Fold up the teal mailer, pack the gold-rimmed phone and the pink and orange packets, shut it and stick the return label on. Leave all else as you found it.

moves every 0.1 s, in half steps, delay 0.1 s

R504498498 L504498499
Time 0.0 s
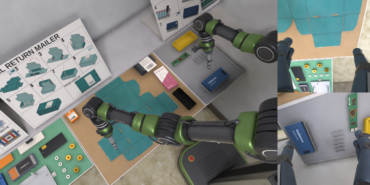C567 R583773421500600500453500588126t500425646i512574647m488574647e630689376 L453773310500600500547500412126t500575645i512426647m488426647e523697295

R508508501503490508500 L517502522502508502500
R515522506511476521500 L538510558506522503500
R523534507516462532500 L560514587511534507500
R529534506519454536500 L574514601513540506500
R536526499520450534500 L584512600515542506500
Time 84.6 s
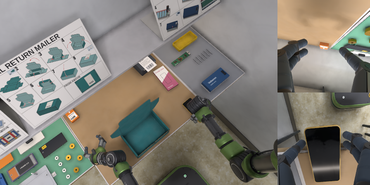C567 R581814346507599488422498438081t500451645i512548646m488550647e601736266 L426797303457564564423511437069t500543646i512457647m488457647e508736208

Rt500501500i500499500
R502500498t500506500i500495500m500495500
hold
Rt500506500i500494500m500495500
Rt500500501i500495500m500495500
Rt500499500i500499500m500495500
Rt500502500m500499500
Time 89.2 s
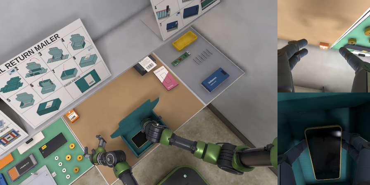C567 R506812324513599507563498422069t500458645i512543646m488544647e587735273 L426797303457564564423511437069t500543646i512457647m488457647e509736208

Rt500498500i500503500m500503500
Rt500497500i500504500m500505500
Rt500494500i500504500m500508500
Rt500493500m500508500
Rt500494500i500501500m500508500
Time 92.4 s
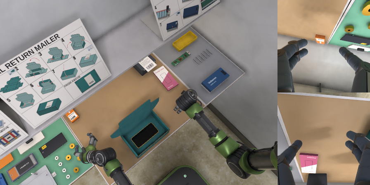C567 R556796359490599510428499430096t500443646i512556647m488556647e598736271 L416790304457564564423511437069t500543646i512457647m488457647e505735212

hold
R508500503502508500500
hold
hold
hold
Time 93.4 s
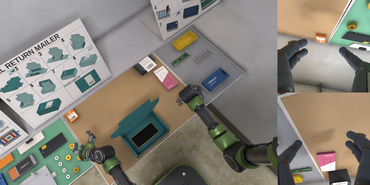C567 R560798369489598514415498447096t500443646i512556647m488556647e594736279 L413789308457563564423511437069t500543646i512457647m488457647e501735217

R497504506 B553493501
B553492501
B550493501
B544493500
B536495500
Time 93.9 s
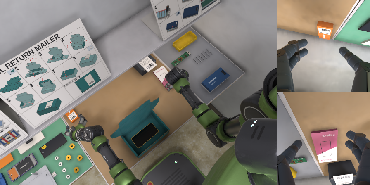C567 R545799394489598513415498447096t500443646i512556647m488556647e581736302 L399790333457564564423511437069t500543646i512457647m488457647e488735240

B524496500
B512498501
hold
hold
hold
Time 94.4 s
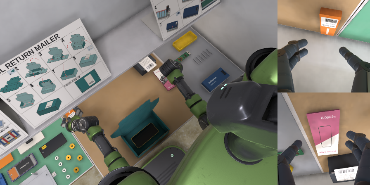C567 R539799403489598513415498447096t500443646i512556647m488556647e575736312 L393790342457564563424511436069t500543646i512457647m488457647e483735249

L498500500
hold
hold
hold
hold
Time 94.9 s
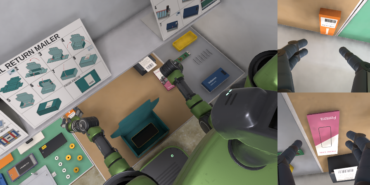C567 R539799403489598513415498447096t500443646i512556647m488556647e575736312 L393790342457564564424511437069t500543646i512457647m488457647e483735250

hold
hold
hold
hold
R486522516500498500500 L491530511489500491500
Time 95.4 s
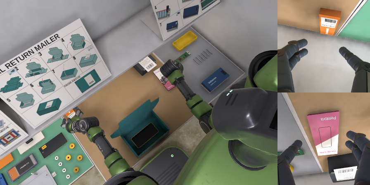C567 R540799403489598514415498447096t500443646i512556647m488556647e575736312 L394790341457564564424511437069t500543646i512457647m488457647e483735250

R473544528500496500500 L481560523478498485500
R466558535 L472576534469498478500
R470558532500496500500 L470574536469498476500
R481550523 L474560532475498481500
R490542513t500504500i500496500m500496500 L477550525486498488500
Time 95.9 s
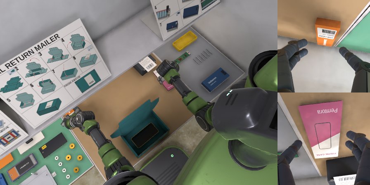C567 R535807408489599513416498445096t500443646i512556647m488556647e571735319 L390801346463576553425510434069t500543646i512457647m488457647e473731262

R497524504t500505500i500495500m500495500 L480542521
Rt500505500i500495500m500495500 L482536518
R502502498t500505500i500495500m500495500 L489524511
Rt500505500i500495500m500495500
Rt500505500i500494500m500495500
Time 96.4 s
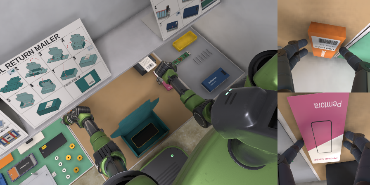C567 R533812410489598513417498445088t500447645i512553646m488551646e569734322 L385811351467581548426510433069t500543646i512457647m488457647e463723275

Rt500506500m500495500 Lt500496500i500504500m500504500
Rt500506500i500494500m500495500 Lt500495500i500505500m500505500
Rt500501500i500494500m500499500 L500500500i500505500m500505500
Lt500495500i500505500m500505500
Ri500493500 Lt500495500i500505500m500505500
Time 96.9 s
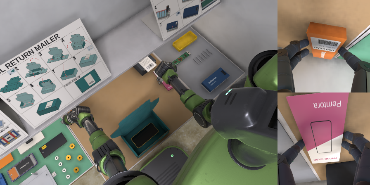C567 R533812410489598513417498445081t500450645i512550646m488546646e569734322 L385812351467581548426510433062t500540646i512460647m488460647e462722276

Ri500494501 Lt500495500i500505500m500505500
Ri500494501 Lt500495500i500505500m500505500
Ri500494501 Lt500495500i500505500m500505500
Lt500498500i500506500m500505500
Lt500495499i500503499m500503499
Lt500490498i500506499m500506499
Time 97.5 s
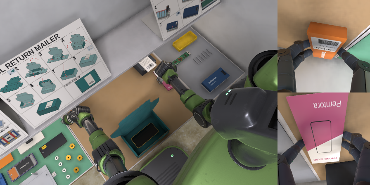C567 R533812410488598513417497445080t500449645i512547646m488547646e569734322 L385812351467581548426510433050t500535646i512468647m488468647e462722276

Lt500485496i500509497m500509498
Ri500499500 Li500510498
R502504500t500507500i500496500m500496500 Lt500486497i500511498m500511498
Rt500512500i500491500m500492500 Li500512498
Rt500516500i500487500m500488500
R502504498 L502500498
Rt500515499i500486499m500487499
hold
Rm500487499
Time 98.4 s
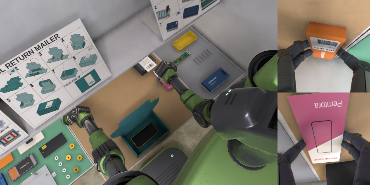C567 R533812410488598513417498445076t500453645i512546646m488546646e569734322 L385812351467581548426510433048t500533645i512468647m488468646e462722276

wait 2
R503486496
R506468487500494500500
R516454456500480500500
R527452416500464500500
R536454388500454500500
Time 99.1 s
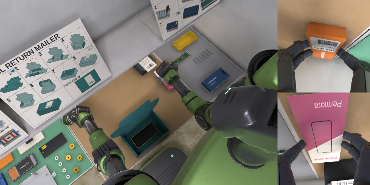C567 R534808406488598512420497440076t500453645i512546646m488546646e571735318 L385812351467581548426510433048t500533645i512468647m488468646e462722276

R539456378500448500500
R536458376500446500500
R536462376500446500500
R534462377500446500500
R532462377500446502500
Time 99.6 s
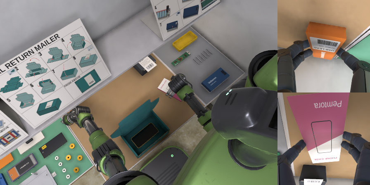C567 R542799380484599507449498414076t500453645i512546646m488546646e588735292 L385812351467581548426510433048t500533645i512468647m488468646e462722276

R528462375498444502500
R520464374498444502500
R504466374498444502500
R484468379498444502500
R455474389498444502500
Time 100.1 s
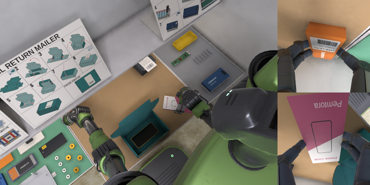C567 R546791354482598500487497401076t500453645i512546646m488546646e606726271 L385812351467581548426510433048t500533645i512468647m488468646e462722277

R431480400498444502500 L502496500
R408486413500446502500 L504480498498502500500
R395492421500450500500 L511464489498504502500
R384496428500452500500 L535458461496514502500
R380500431500454500500 L565464429497522504500t500488498i500514497m500506499
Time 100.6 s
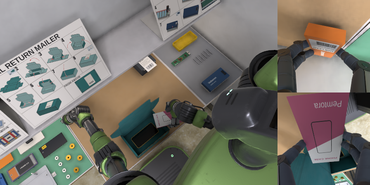C567 R530787334484598493527498404076t500453645i512546646m488546646e623723284 L386808350468582548425509434046t500532645i512467647m488471646e464724274

R379504435500456502500 L585470406495530505500
R381508437500456500500 L594472397493534505500
R388522444498460500500 L594476397490534503500
R401538452498464500500 L594478399490534501500
R433564468498476502500 L594480401490534501500
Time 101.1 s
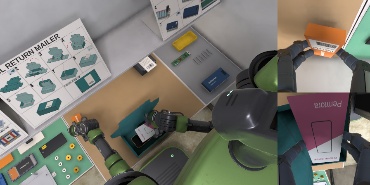C567 R505790321488599489556498417076t500453645i512546646m488546646e609731301 L404802331476584549413504452046t500532645i512467647m488471646e483735249

R465580482 L596480403488534502500
R491578493 L598480403488534500500
R500564498 L599478405488534500500
R502552500 L599478405488534498500
R502544500t500511500i500491500m500490500 L597478407488534498500
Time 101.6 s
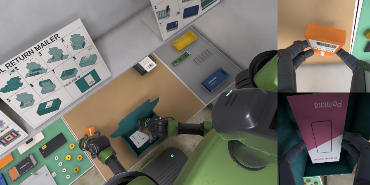C567 R498805318488598487563498422076t500453645i512546646m488546646e601734304 L425798310488588546403500475046t500532645i512467647m488471646e501735226

R500528500t500504500i500497500m500497500 L599478411487534496500
Rt500499500i500501500m500501500 L602476414489536495500
Rt500498500i500502500m500502500 L607472422491538493500
Rt500497500i500503500m500503500 L610466429493542493500
R502498500t500496500i500504500m500504500 L613460453496546488500
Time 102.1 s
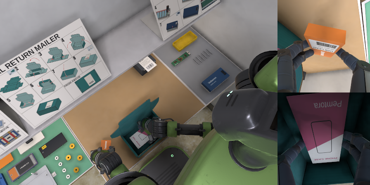C567 R498809318487598487563498422080t500451645i512548646m488547646e600734304 L444794293501592540400502498046t500532645i512467647m488471646e518728208

R502492500t500494500i500505500m500505500 L616458479502552486500
R502460500 L615464517508554485500
R500424500t500505500i500494500m500495500 L611474546512556484500
R504398501498502500500t500506500i500494500m500495500 L606488573514556484500
R513394506494508499500t500506500i500494500m500495500 L602498586514556486500
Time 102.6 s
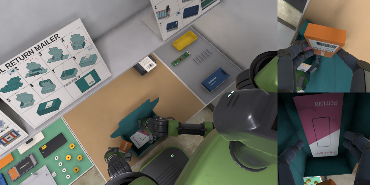C567 R498804318487598487563498422088t500446645i512551646m488551647e601734303 L469786290523590537407509534046t500532645i512467647m488471646e523721195

R545416520482524500500t500506500i500494500m500495500 L599508596515554488500
R573444535470540502500t500506500i500494500m500495500 L597514598515552490500
R595470546462552503500t500506500i500494500m500495500 L589524597510548497500
R600480554458556503500t500505500i500495500m500495500 L580536588501544508500
R595484562454556502500t500505500i500495500m500495500 L559550563489532524500
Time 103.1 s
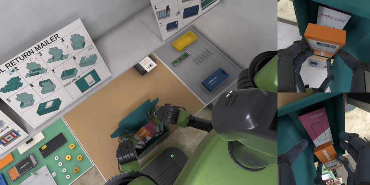C567 R508788322483595476547486413069t500456645i512542646m488543646e609731297 L490788309543585532428511568046t500532645i512467647m488471646e505727198

R586486574452556502500t500505500i500495500m500495500 L535560536480520535500
R572486589452554502500t500505500i500495500m500495500 L514560516482508533500
R560486603450552500500t500505500i500495500m500495500 L505556507487502524500
R547486617450550500500t500505500i500495500m500495500 L502550504494500513500
R540488626448548501500t500505500i500496500m500495500 L500546500t500491498i500511497m500505499
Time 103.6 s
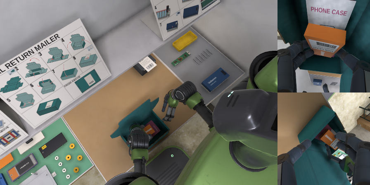C567 R526784338466582454510455411055t500463645i512535646m488536647e598731280 L497800317529594517437506578046t500532645i512467647m488471646e493732209

R531488627447548499500t500505500i500496500m500495500 L500532500t500497499i500504499m500502500
R516486625447548499500t500505500i500496500m500495500 Lt500501500i500499500m500499501
R493486618447550495500t500505500i500496500m500495500 Lt500502500i500498500m500498501
R470484609449550495500t500505500i500496500m500495500 Lt500503500i500497500m500496502
R448484599451550492500t500505500i500496500m500495500 Lt500503500i500496500m500494502
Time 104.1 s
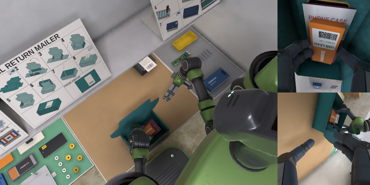C567 R530781364446561442482424438041t500471645i512529646m488529647e580736302 L497804317528595515438506578049t500535645i512466647m488471644e492733211

R437484587455548492500t500504500i500496500m500495500 L500504498t500505500i500495500m500489503
R451490559467536492500t500504500i500496500m500495500 L502472498i500497500m500488503
R474494530t500504500i500496500m500495500 L499434496t500495500m500501502
Rt500504500i500496500m500495500 L494406489499494496500t500495500m500499500
Rt500504500i500496500m500495500 L483404474497486490500
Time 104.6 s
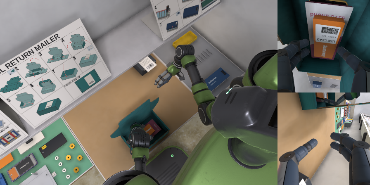C567 R520778381431546445463411472026t500478645i512522646m488521647e574735323 L497799318527595515437506578058t500537645i512460647m488462647e492733210

Rt500504500i500496500m500495500 L463430448491472479500t500495501
Rt500504500i500496500m500495500 L442458429488460469500
Rt500504500i500496500m500495500 L427478417485452464500t500495500
Rt500504500i500496500m500495500 L419486418483448460500t500494500
Rt500504500i500496500m500495500 L408486427482448458500t500494500
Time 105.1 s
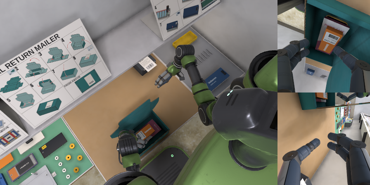C567 R520778381431547445463412471014t500484645i512517646m488514647e574735323 L487786305541590517423524559052t500530646i512460647m488461646e501730203

Rt500504500i500496500m500495500 L398486441482450458500t500495500
Rt500504500i500496500m500495500 L385486456482452458500t500494500
Rt500504500i500496500m500495500 L377486470482454458500t500494500
Rt500504500i500496500m500495500 L371488484482454456500t500494500
Rt500504500i500496500 L369486497484454456500t500494500
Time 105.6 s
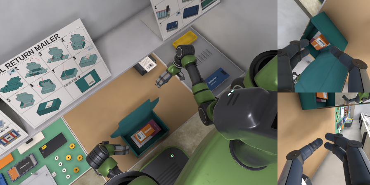C567 R520778381431547445463412471003t500490645i512511646m488508647e574735323 L468784295558577525419552528044t500522646i512460647m488461646e513732218

Rt500504500i500496500 L373486518484452456500t500494500
Ri500496500 L387486533484454458500t500494500
Rt500501500i500501500 L425488530488466471500t500494500
Rt500504498i500498499m500496498 L462492517t500494500
Rt500508496i500495498m500493497 Lt500494500
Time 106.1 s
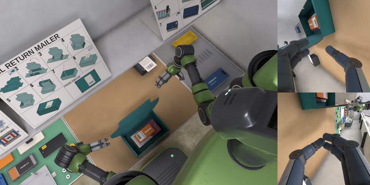C567 R519778381431547445463412471000t500494645i512507646m488505647e574735323 L442781300570559540437577495034t500512646i512460647m488461646e492736237

Rt500512494i500491496m500490495 L500498500498500500500t500494500
Rt500508496i500494497m500492496 Lt500497498i500504499m500504500
Rt500501500i500500501m500498499 Lt500498500i500503500m500503500
Rt500500501i500501501 L497500504500498498500t500499500i500505500m500505500
L472496530494484487500i500505500m500505500
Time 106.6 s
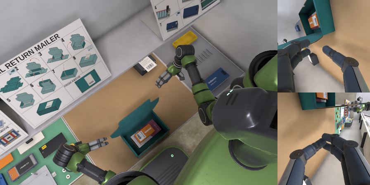C567 R520778381431547445463412471000t500496644i512505646m488504646e574735323 L442780300570560540437578494025t500506645i512463647m488463646e490736238

Rt500501499 L445492560488468473500i500505500m500505500
L426486584485456464500i500505500m500505500
L425486590485454464500i500505500m500505500
Ri500499499 L448488565488468473500i500505500m500505500
L474494532i500505500m500505500
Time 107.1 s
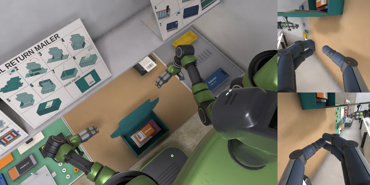C567 R520778381431547445463412471000t500496644i512506646m488504646e574735323 L431779313570550551456587476018t500505645i512469647m488470647e475734246

Rt500502500 L495496507498494496500i500505500m500505500
Li500505500m500505500
Li500505500m500505500
Ri500499500 Li500505500m500505500 B499500500
Li500505500m500505500 B491500500
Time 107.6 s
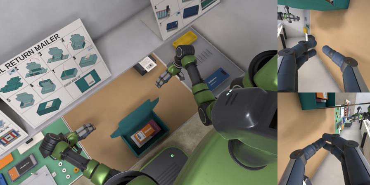C567 R520778380431547445463412471000t500496645i512506646m488504646e574735323 L428778317569547555463588470010t500505645i512477647m488478647e471733249

Li500505500m500505500 B477500500
Li500505500m500505500 B461500501
Li500505500m500505500 B450500501
Li500505500m500505500 B444499501
Li500505500m500505500 B445499500
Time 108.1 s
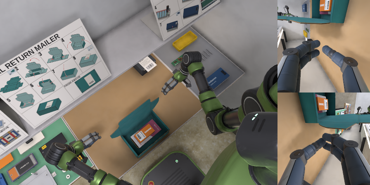C567 R530778367431547445463412471000t500496645i512506646m488504646e583735311 L438778303569547555463588470003t500505645i512485647m488485647e480733237

Li500505500m500505500 B452500501
Li500505500m500505500 B466500501
Li500505500m500505500 B483500500
Rt500501499m500498499 Li500506500m500505500
Lt500499499i500501499m500501499
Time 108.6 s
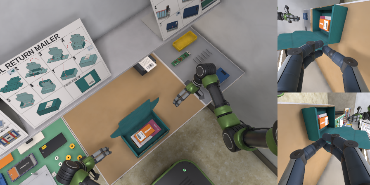C567 R542778352431547445464412471000t500496645i512506646m488504646e596735296 L450777288569547555463588470000t500505645i512492647m488492647e493733221

Lt500494497i500504498m500504498
Lt500490495i500507496m500507496
Rt500502499 Lt500489494i500509496m500509496
Lt500497499i500503499m500503499
Lt500500501i500501500m500500501
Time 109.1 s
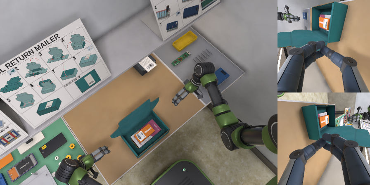C567 R541778353431547445463412471000t500496644i512505646m488504646e596735296 L449778289569547555463588470000t500501643i512495645m488495645e493733222

hold
Rt500502500 Li500501500m500501500
Lt500499499
hold
hold
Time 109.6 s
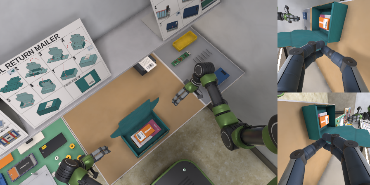C567 R541778354431547445463412471000t500496645i512505646m488504646e596735296 L449778290569547555463588470000t500503645i512494646m488494646e493733222

Rt500501499
hold
hold
R477498511t500502499 L500498516
R456498520 L502498530
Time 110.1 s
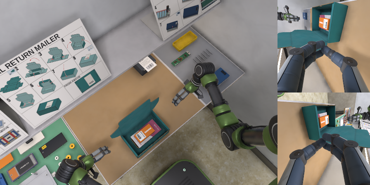C567 R541778353431547445463412471000t500496645i512505646m488504646e596735296 L449778289569547555463588470000t500503644i512494646m488494646e493733222

R439496528 L503498542
R436496533 L504498546
R436496533 L504498546502500500500
R437496526 L506496544
R447496509502500502500 L513496539
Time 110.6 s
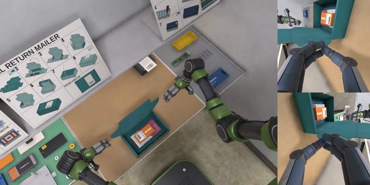C567 R528778360431547444463412471000t500496645i512506646m488504646e591732304 L449778299569547555463588471000t500503644i512494646m488494646e490732225

R458496489 L524498531
R475498475 L531498518
R488498471 L533498504
R504498467500500500500 L533498490
R511500458t500504499i500498499m500496499 L538500481t500495498i500504498m500504498
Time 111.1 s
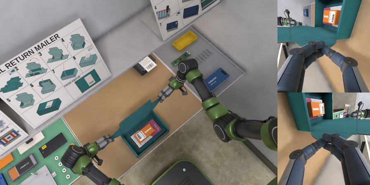C567 R522777358431547445463412470000t500495644i512505646m488504646e589732305 L454777303569547555463588470000t500504644i512494646m488494646e491732226

R512500450t500509496i500494497m500493497 L546500478t500490496i500507497m500507497
R511502446t500512495i500492497m500491496 L551502477t500488494i500508496m500508496
R505502445t500511495i500493497 L552502483t500489495
R499502446 L553502489
R491502447 L552500497
